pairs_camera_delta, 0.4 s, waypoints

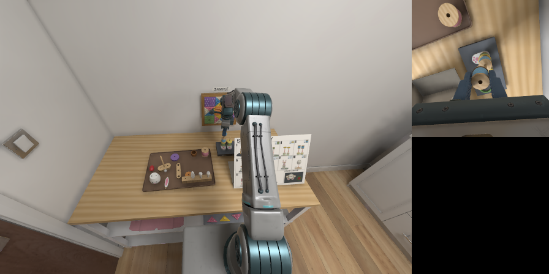R 120 -30 938, 0 72 69, 15 -68 71, 30. Base. Camera 1562, 0 -72 -70

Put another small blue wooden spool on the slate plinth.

position x=+44 y=-10 z=+10 rotation rx=+0.0 ry=+0.3 rz=-0.2 grip=-30 | base forward=+0 left=+0 turn_left=+0.0
